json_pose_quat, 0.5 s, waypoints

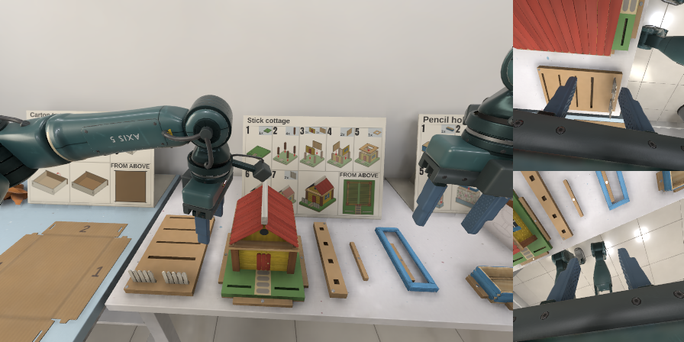R 397 -202 238, 0 0 -100, -2 -100 0, 55. L 388 170 156, 1 12 -99, -100 -1 -1, 60. Base. Camera 117 19 463, 83 18 -53, 22 -98 0
{"right": {"position": [0.397, -0.202, 0.238], "rotation": [0.001, -1.000, 0.008, 0.000], "gripper": 0.055}, "left": {"position": [0.388, 0.170, 0.156], "rotation": [0.045, -0.710, 0.702, 0.037], "gripper": 0.060}, "base": [0.000, 0.000, 0.000]}

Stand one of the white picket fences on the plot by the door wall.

{"left": {"position": [0.357, 0.210, 0.127], "rotation": [0.080, -0.388, 0.917, 0.034]}}
